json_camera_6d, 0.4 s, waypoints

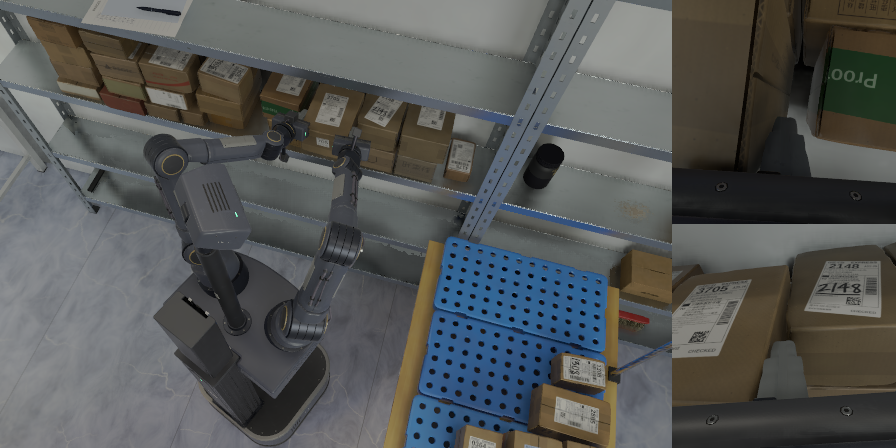R 58 -293 1697, 12 -65 75, 98 18 0, 0. L -101 -355 1728, 41 -56 72, -90 -35 24, 0. Base. Camera 2583, 2 -48 -87
{"right": {"position": [0.058, -0.293, 1.697], "rotation": [0.138, -0.739, -0.659, 0.984, 0.180, 0.004], "gripper": 0.000}, "left": {"position": [-0.101, -0.355, 1.728], "rotation": [-0.118, 0.748, 0.653, -0.904, -0.354, 0.242], "gripper": 0.000}, "base": [0.000, 0.000, 0.000]}

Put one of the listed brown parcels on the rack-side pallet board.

{"right": {"position": [-0.001, -0.237, 1.655], "rotation": [0.131, -0.738, -0.662, 0.989, 0.144, 0.035], "gripper": 0.000}, "left": {"position": [-0.119, -0.284, 1.676], "rotation": [-0.125, 0.740, 0.661, -0.873, -0.398, 0.281], "gripper": 0.001}, "base": [0.000, 0.000, 0.001]}
